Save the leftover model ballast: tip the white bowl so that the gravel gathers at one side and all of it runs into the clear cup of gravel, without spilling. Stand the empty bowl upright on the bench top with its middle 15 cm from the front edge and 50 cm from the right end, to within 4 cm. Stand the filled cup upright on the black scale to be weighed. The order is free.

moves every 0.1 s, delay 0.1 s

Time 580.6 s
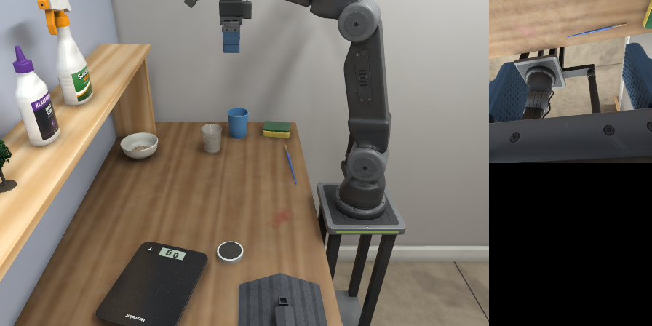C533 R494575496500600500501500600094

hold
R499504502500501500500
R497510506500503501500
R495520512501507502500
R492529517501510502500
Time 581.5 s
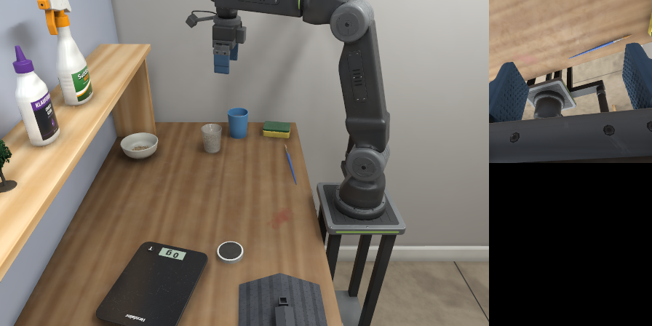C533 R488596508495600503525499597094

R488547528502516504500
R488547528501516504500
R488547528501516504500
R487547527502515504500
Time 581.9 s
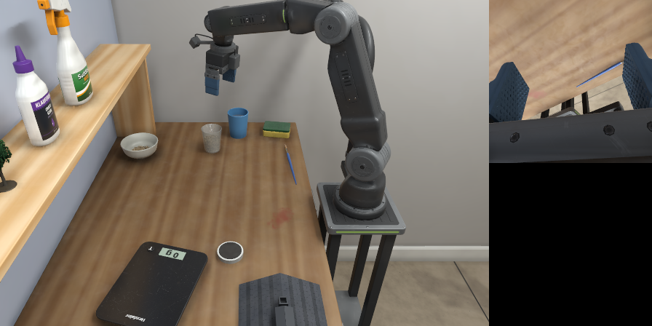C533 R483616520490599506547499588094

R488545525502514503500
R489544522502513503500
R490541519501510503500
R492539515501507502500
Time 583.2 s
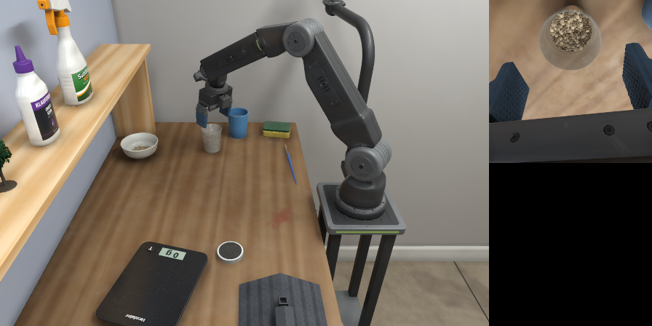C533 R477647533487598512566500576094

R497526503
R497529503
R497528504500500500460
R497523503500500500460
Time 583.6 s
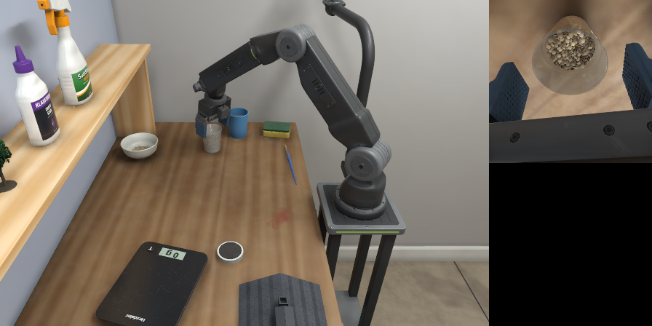C533 R476657534487598512565500576094

R497517502500500500460
R498509501
R499503500500500500460
R500500500
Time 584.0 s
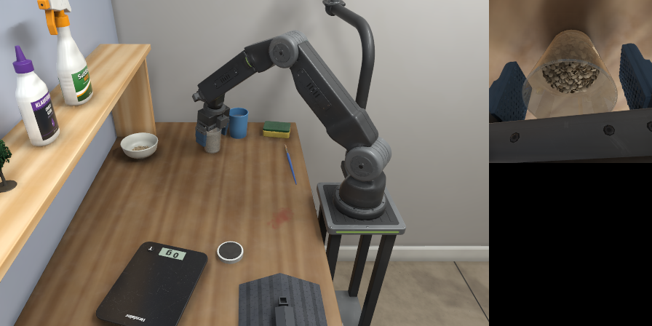C533 R474664535487598511565500576083

hold
hold
hold
hold
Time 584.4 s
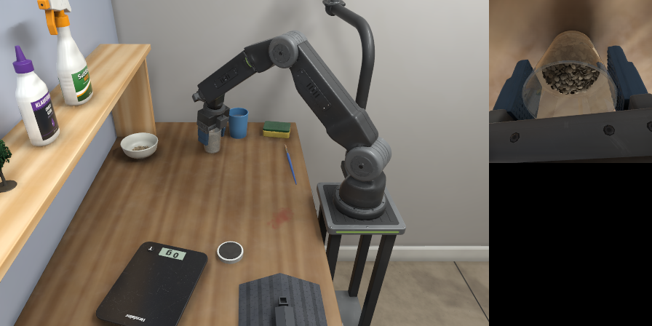C533 R474664535487598511566500576066

hold
R500493500
R500484499
R499475492
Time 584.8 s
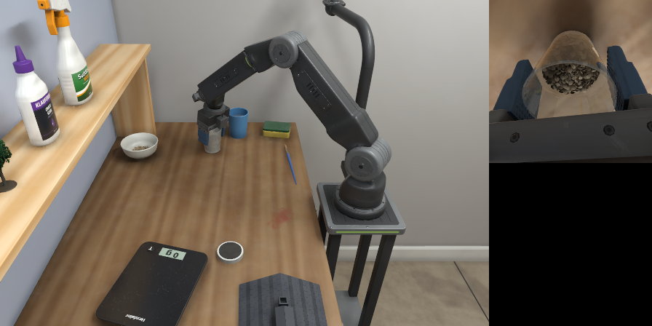C533 R475662535487598511566500576066

R497472482
R495479466500499500500
R493489453
R493497446500498500500
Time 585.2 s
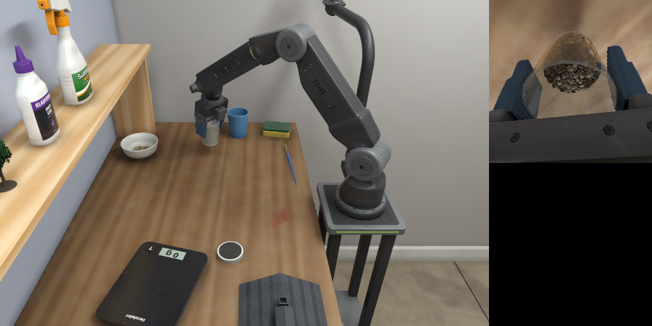C533 R473653525487598511565500576066

R492499446
R492499445499499500500
R492499445499499500500
R493499446500498500500
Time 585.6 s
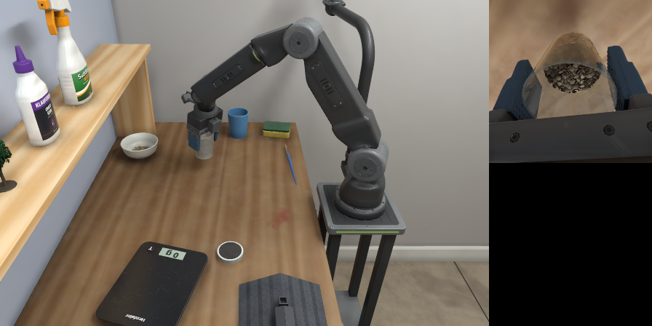C533 R469653502487598511564500577066

R493500446
R492499445500499500500
R492500445499499500500
R492499446499498500500
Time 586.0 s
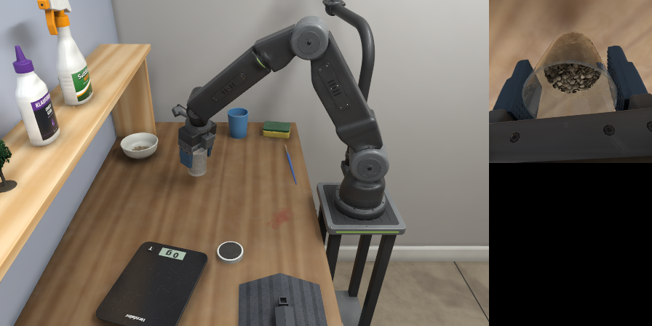C533 R466652479486598511562500578066

R493499446
R492499445500498500500
R492500445
R492500446
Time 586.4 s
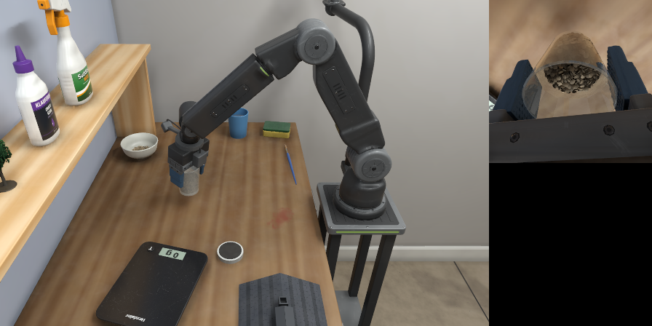C533 R463652456486598511560500580066

R492499446499499500500
R492499446499498500500
R492499445500498500500
R492499445500498500500
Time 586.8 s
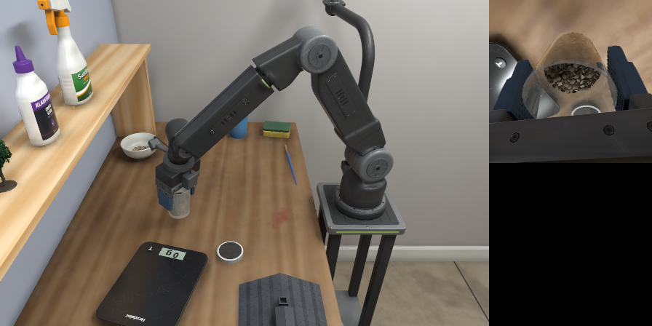C533 R459652433486599510559500581066

R492500446
R492500446499499500500
R492499446499498500500
R492499446
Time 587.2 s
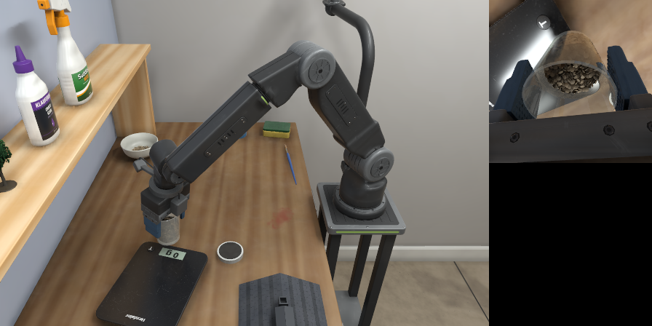C533 R456652411486599510557500582066

R493500447500499500500
R494505453500499500500
R495511462
R496515477500499501500
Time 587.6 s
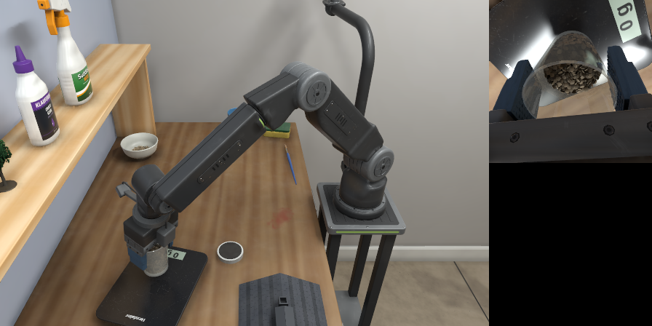C533 R453653390486599510556500583066

R498514490
R499509498
hold
hold
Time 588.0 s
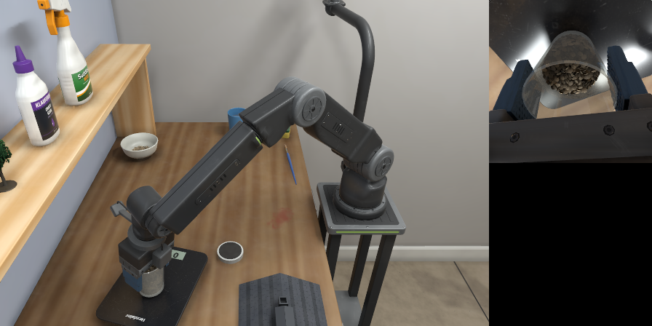C533 R452658385485598510555500583066

hold
hold
hold
R500501500
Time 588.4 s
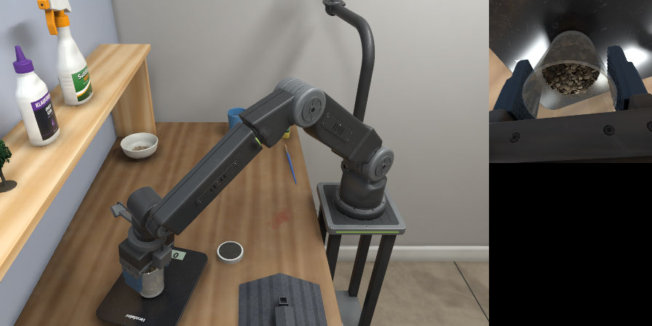C533 R452658385485598510555500583066

R500504500
R500506500
R500506500
R500505500
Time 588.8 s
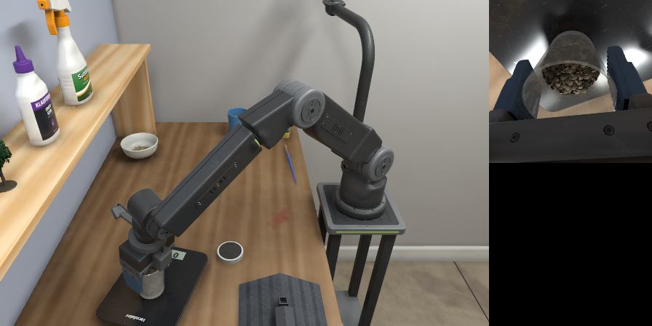C533 R452659385485598510555500583066

R500500500
hold
hold
hold
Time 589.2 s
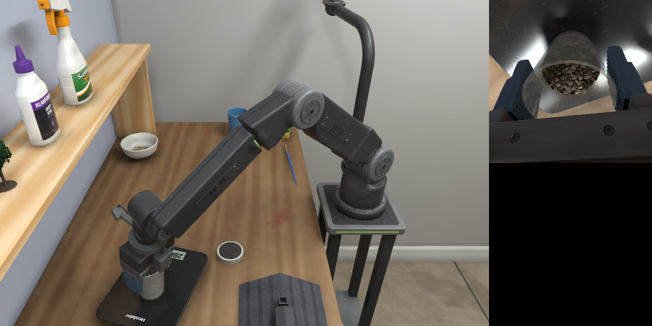C533 R452660385485598510555500583066

hold
hold
R500500500500500500517
hold
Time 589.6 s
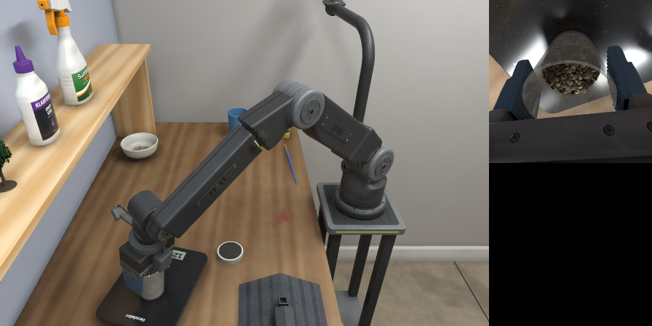C533 R452660385485598510555500583066

hold
hold
hold
R501495500
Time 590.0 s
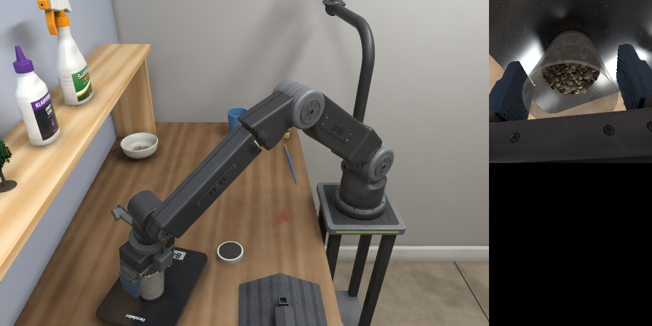C533 R452660385485598510555500583083

R502488499
R504476498
R505466497500500500460
R504462507500502500460
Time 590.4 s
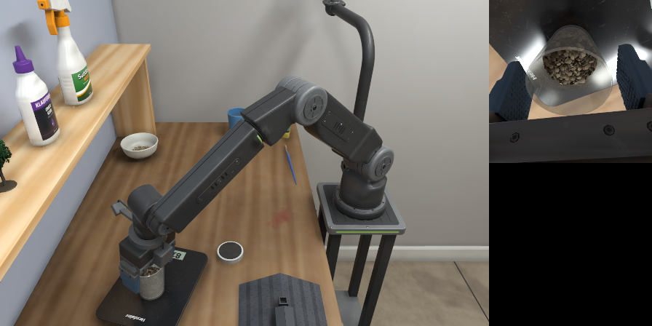C533 R453653385485598510555500583083

R501465523500504501460
R497477540500506502460
R493490550500507503464
R491500555500508503500
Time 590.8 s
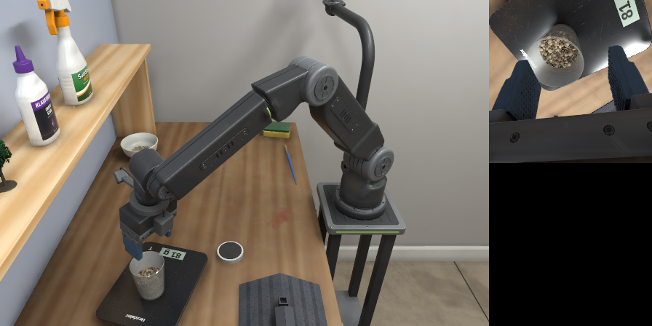C533 R453641394484598510559501580063

R491502556501509503500
R492502557501509503500
R491502557500508503500
R491502557500508503500
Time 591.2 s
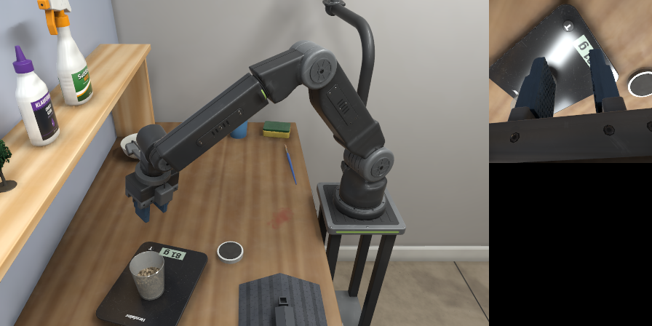C533 R450641420481597513570504571036

R491502556501509503500
R491502556501509503500
R491502556501508503500
R491502556501508503500
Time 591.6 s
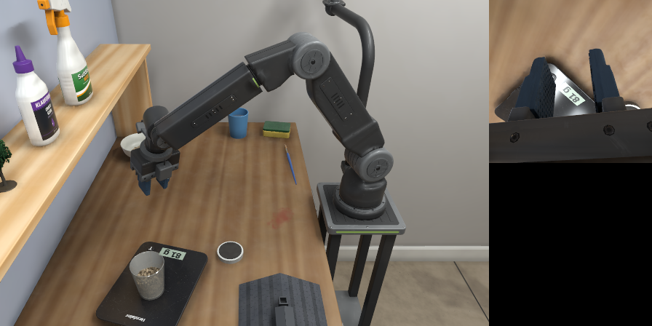C533 R446642441479597515577507563036

R492502556500508503500
R491502557500508504500
R491502557501509504500
R491502556501509503500
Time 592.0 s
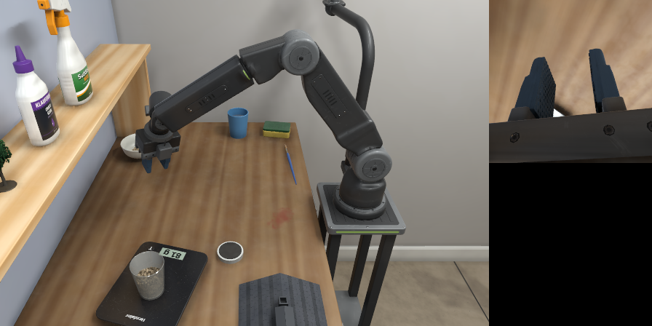C533 R443643467476595519584511553036

R491501556501508503500
R491502556500508503500
R491502556500509503500
R492502556501509503500
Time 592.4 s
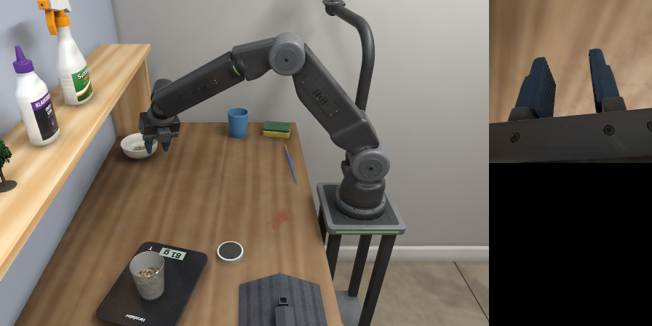C533 R439644488475594522589514544036

R492502557501508503500
R491503555501508503500
R491506553501508503500
R491512546500507503500
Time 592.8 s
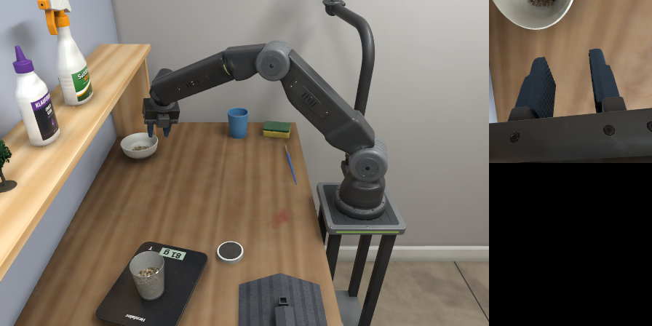C533 R436645514474593526593518531036

R490518537500505503500
R491521524501503502500
R493519513
R496513505
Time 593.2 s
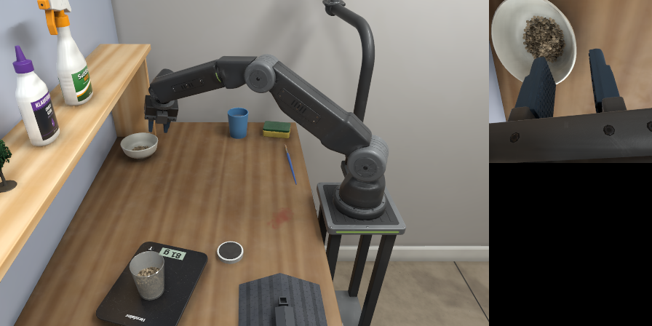C533 R432652528473592528595520525036

hold
hold
hold
hold
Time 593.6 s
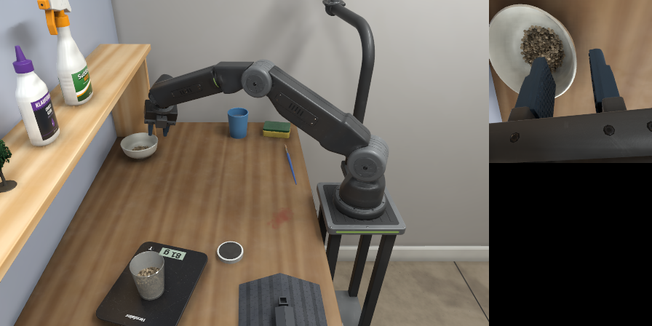C533 R432655529473592528595521525036

R499501500
R498507501
R496514502
R495520502
R494523502500500500464
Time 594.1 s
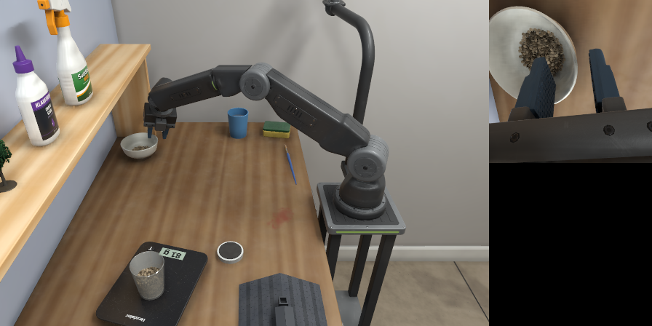C533 R430660529473592528595520525036

R494522502
R496518502
R498510501
hold
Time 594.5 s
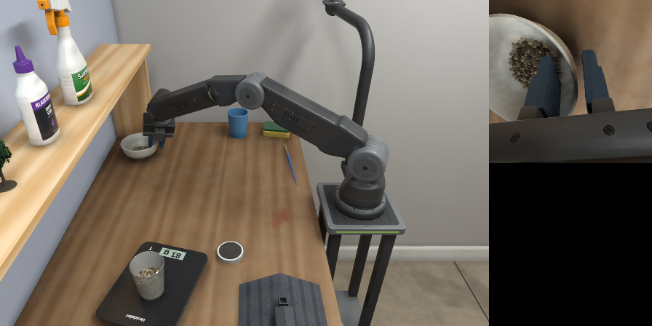C533 R428667530473592528595520525015

hold
R500500500
hold
hold
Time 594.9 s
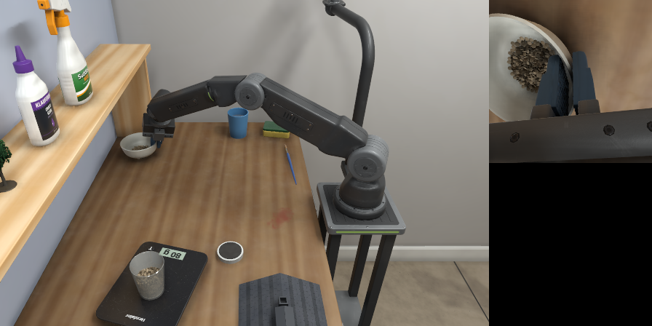C533 R428667530472592528594521525009

hold
R501494500
R501484499
R502473491499500499500
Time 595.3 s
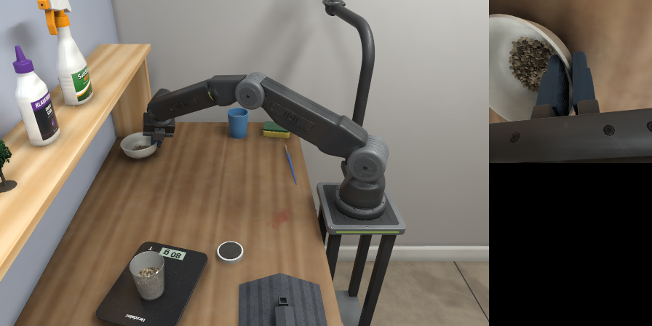C533 R428664530473592528595520525008

R505468480497499499500
R509473464495498499500
R513481451493498498500
R516487444492498498500
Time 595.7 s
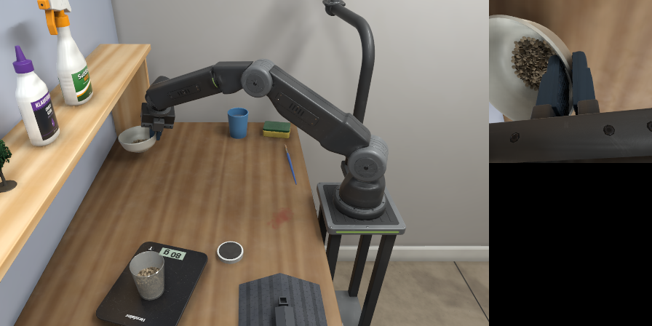C533 R432653516474594522594520526009

R516489444492497498500
R516490444492497497500
R516490443492498497500
R516489443492498498500
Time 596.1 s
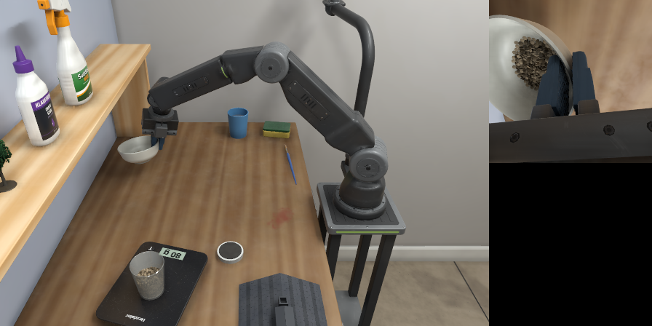C533 R439649493476597510594520527009

R516489443492497498500
R515489443492497497500
R515489443492497497500
R516489443492497497500
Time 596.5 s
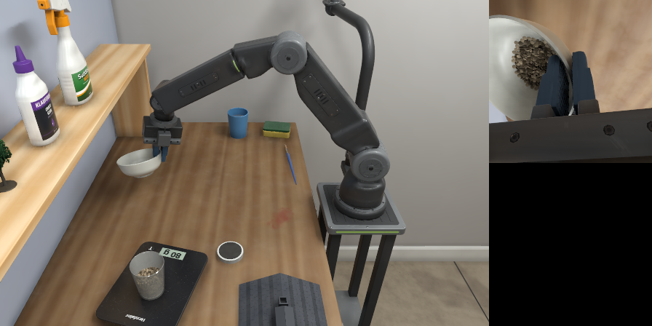C533 R445644469479598498594520529009

R516489443491498498500
R516489443491498498500
R516489443492497498500
R516489443492497497500
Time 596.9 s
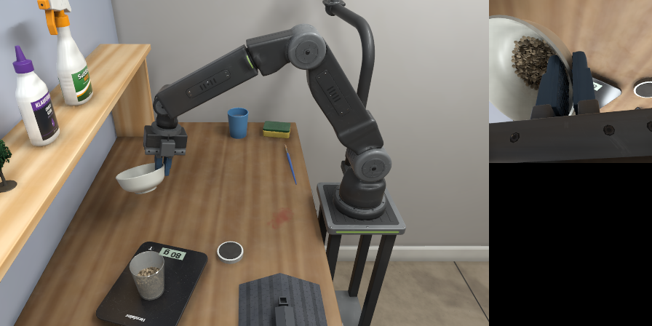C533 R452640446483598486593521530009

R516489443492497497500
R515488443492497498500
R516488443492497498500
R516489444492498497500
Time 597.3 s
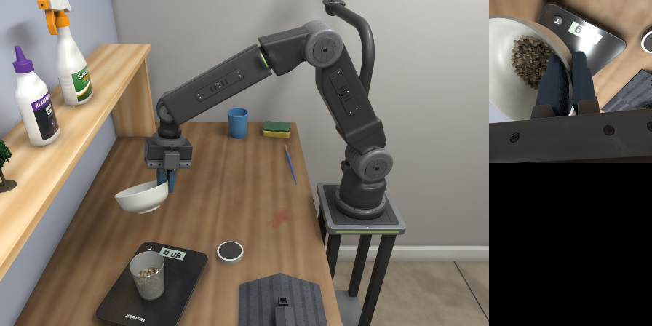C533 R458635422487596475593521532009

R516490444491498497500
R515492445489498496500
R515496447487498495500
R514501450485498493500
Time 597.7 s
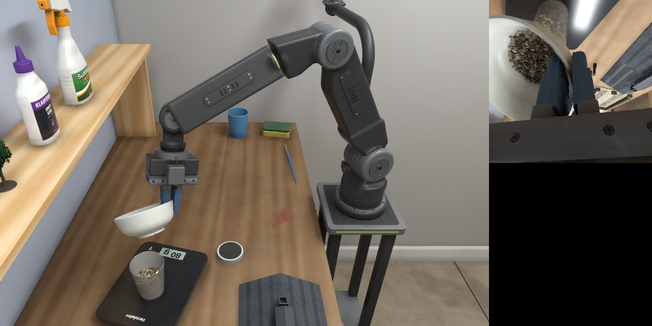C533 R465632399493592461593520531009

R513504454484499492500
R510505462484500491500
R508506471486500492500
R505506481489500494500
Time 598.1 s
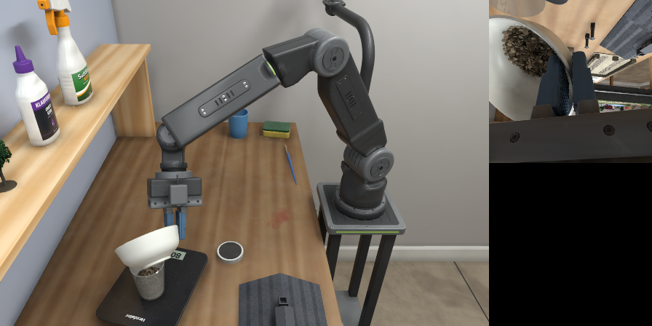C533 R469633384503583444594516529009

R503504488492500496500
R501502494
hold
hold
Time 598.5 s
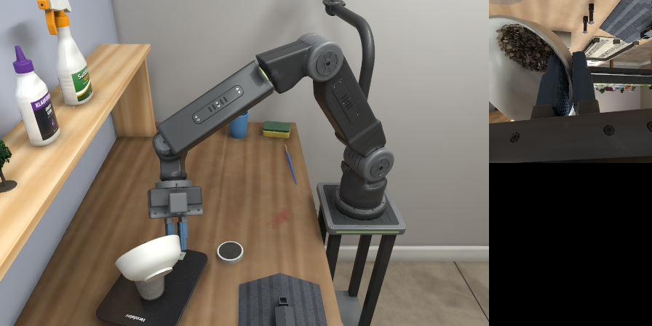C533 R470635379507577436595514527009

hold
R500500501497500499500
R499500502494500497500
R498500504491500495500
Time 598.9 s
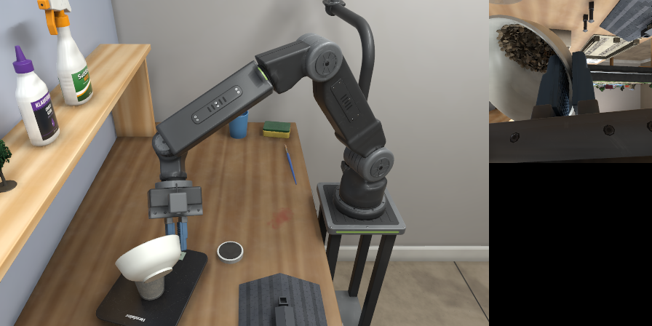C533 R470635379508574433595514527008

R497500505488501493500
R497501505487501492500
R497502506487500493500
R497502506487500493500
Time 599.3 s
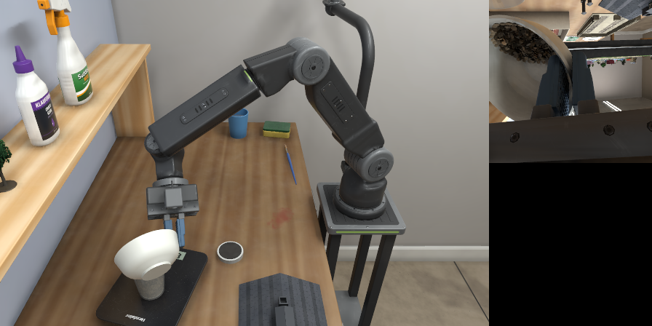C533 R469635381514560421597508524008

R498501506487501493500
R498500505489501494500
R498499504491500495500
R498499503494500496500
